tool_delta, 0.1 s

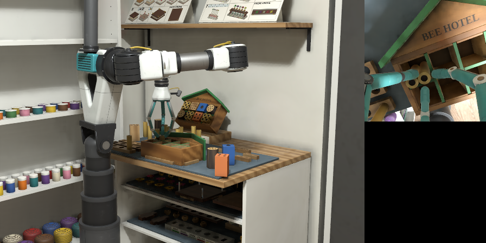R -86 432 2114, 0 100 -1, -6 -1 -100, 25, tips 0 -19 199, 16 10 199, -17 9 199. Base. Camera 1370, 0 18 98, 100 0 0

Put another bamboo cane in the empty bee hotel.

R500500495500500500501t500499500i501501500m499501500 B500500500
